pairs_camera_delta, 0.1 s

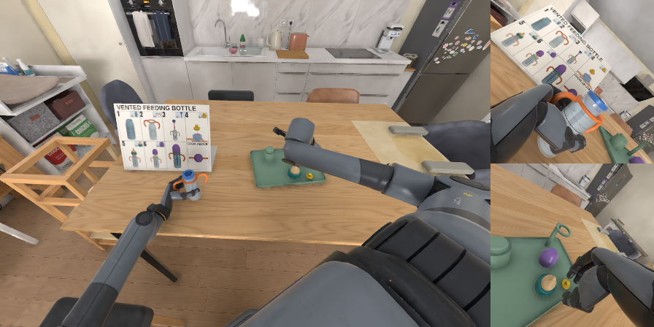R 229 -10 716, -1 72 70, 76 -45 47, 26, tips 17 25 124, 25 68 125, 6 68 125, -13 41 67. L -207 84 700, 85 -27 45, 51 61 -61, 47, tips 17 -13 124, 26 -76 125, 6 -77 125, -15 -79 121. Head -30 45. Camera 620, 0 -71 -70

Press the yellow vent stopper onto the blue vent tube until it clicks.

R: position x=+45 y=+10 z=+20 rotation rx=+0.1 ry=+7.4 rz=+6.7 grip=+1 thumb thumb_x=+0 thumb_y=+0 thumb_z=+0 index index_x=+0 index_y=+1 index_z=+0 middle middle_x=+0 middle_y=+1 middle_z=+0 ring ring_x=+0 ring_y=+0 ring_z=+0 | L: position x=+0 y=+0 z=+0 grip=-15 thumb thumb_x=+1 thumb_y=-17 thumb_z=-2 index index_x=-1 index_y=+9 index_z=-1 middle middle_x=+0 middle_y=+5 middle_z=-1 ring ring_x=+0 ring_y=+2 ring_z=+0 | head pan=+0.1 tilt=+0.0
